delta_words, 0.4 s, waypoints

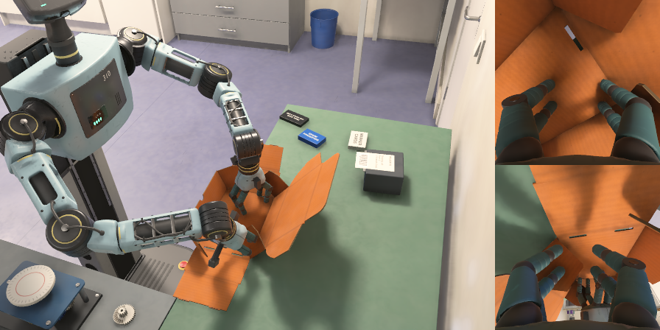R -90 913 741, 14 89 43, -90 -7 43, 41, tips 19 -28 132, 19 29 131, -19 28 131, -19 -28 131. L -52 953 928, 0 100 0, 84 0 55, 63, tips 19 39 131, 19 -40 131, -19 -40 131, -19 40 131. Base. Camera 1770, -4 65 75, 100 7 0

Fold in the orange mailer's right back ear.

R left 11 up 18 near 39 tipnear 1 cw 3 tipleft 2 close 1i500500500m500500500r500500500 L down 12 away 1 tipaway 0 open 10t501502501i500492500m500500501r500499500 B500500500
